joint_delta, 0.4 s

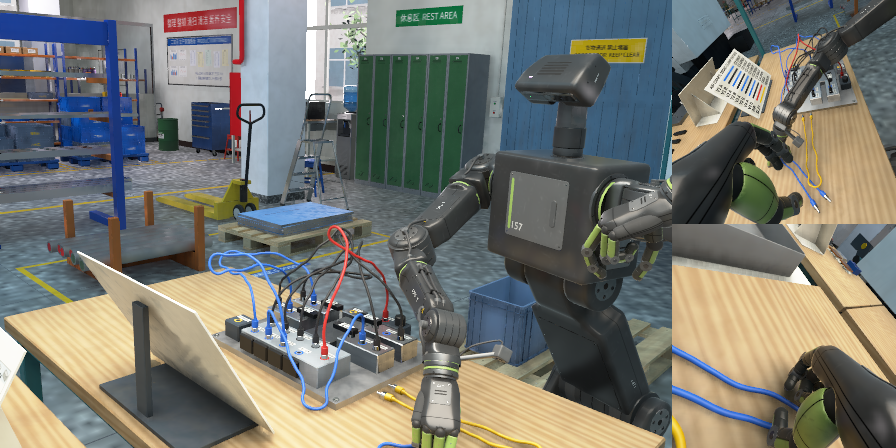R joints 64 -12 -92 56 50 -45 28, 484 223 -1, -1 1 -100, 64 77 0, 11, tips 17 28 106, 18 65 108, 6 43 74, -10 40 66, -21 39 59. L joints 95 100 -66 116 131 -88 -19, 280 350 347, -18 -16 -97, -65 76 -1, 35, tips 15 -22 124, 24 -72 126, 6 -72 125, -10 -40 66, -22 -39 59. Torso joints 455. Base. Camera 1087 925 612, -47 -85 -23, -88 47 3

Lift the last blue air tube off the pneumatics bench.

R499499500498500501499491t500505500i500491500m499500500r500500499l499500500 L500500500499500500500500t500501500m500500500r500500500l500500500 B500500500
